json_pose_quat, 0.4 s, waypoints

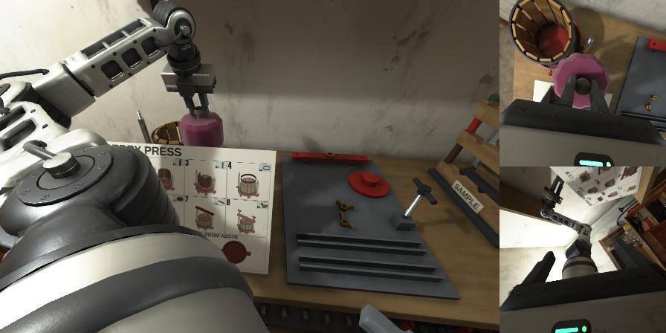R 169 61 273, -25 96 11, -50 -3 -86, 110. L 263 599 295, 18 23 -96, 78 -63 0, 26. Base. Head 57 38. Camera 87 73 523, 43 66 -61, 84 -54 0
{"right": {"position": [0.169, 0.061, 0.273], "rotation": [0.689, -0.662, 0.089, 0.280], "gripper": 0.110}, "left": {"position": [0.263, 0.599, 0.295], "rotation": [0.065, -0.893, -0.424, -0.133], "gripper": 0.026}, "base": [0.000, 0.000, 0.000], "head": [0.999, 0.661]}

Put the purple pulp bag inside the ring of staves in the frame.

{"right": {"position": [0.168, 0.060, 0.273]}, "left": {"position": [0.229, 0.744, 0.304], "rotation": [0.066, -0.887, -0.436, -0.136], "gripper": 0.021}}
